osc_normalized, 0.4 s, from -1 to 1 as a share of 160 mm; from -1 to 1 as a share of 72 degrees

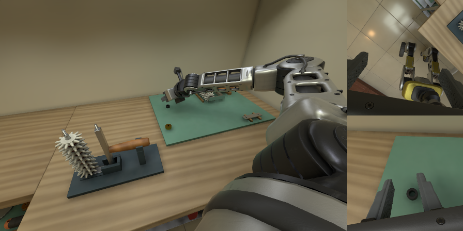R 546 -472 932, 78 -10 -62, -12 -99 0, 36. L 365 233 1301, 0 0 -100, 0 -100 0, 110. Base. Head -46 37. Camera 101 -62 1271, 56 -57 -60, -72 -70 0

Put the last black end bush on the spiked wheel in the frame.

[-0.001, -0.015, -0.004, 0.002, 0.001, -0.001, 0.34, 0.000, 0.000, 0.000, 0.000, 0.000, 0.000, -1.00, 0.000, 0.000, 0.000, 0.000, 0.000]
